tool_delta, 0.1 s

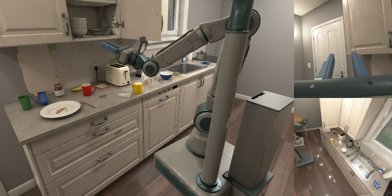R -179 82 763, -89 -40 23, 25 0 97, 35. Base. Camera 1508, 0 40 91, 100 1 0

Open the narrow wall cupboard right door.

R501500500 B500500448
